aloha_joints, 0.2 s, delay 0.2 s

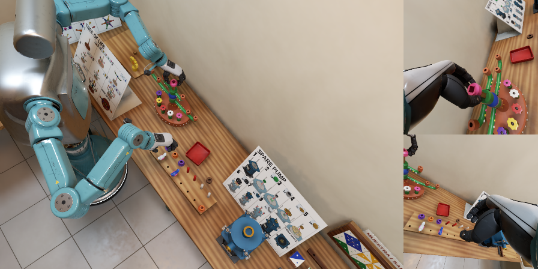R joints 67 78 -48 125 71 -75 38, 441 -329 368, 0 0 -100, 99 13 0, 34, tips 15 22 124, 21 71 125, 4 71 126. L joints 85 27 -90 99 47 -69 67, 540 53 255, 2 -1 -100, -97 23 -2, 30, tips 15 -23 124, 22 -69 125, 4 -67 125. Torso joints 372. Base. Camera 387 -848 1532, 16 43 -89, 98 -18 10
[1.492, 0.465, -1.574, 1.723, 0.820, -1.199, 1.164, 0.31, 0.015, -0.023, 0.124, 0.022, -0.069, 0.125, 0.004, -0.067, 0.125, 1.161, 1.361, -0.838, 2.189, 1.245, -1.317, 0.665, 0.35, 0.015, 0.022, 0.124, 0.021, 0.071, 0.125, 0.004, 0.071, 0.126, 0.372, 0.000, 0.000, 0.000]

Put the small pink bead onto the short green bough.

[1.446, 0.459, -1.590, 1.702, 0.770, -1.167, 1.176, 0.15, 0.016, -0.032, 0.122, 0.021, -0.063, 0.124, 0.005, -0.065, 0.125, 1.161, 1.361, -0.838, 2.189, 1.245, -1.317, 0.665, 0.36, 0.015, 0.022, 0.124, 0.021, 0.070, 0.125, 0.004, 0.071, 0.126, 0.372, 0.000, 0.000, 0.000]
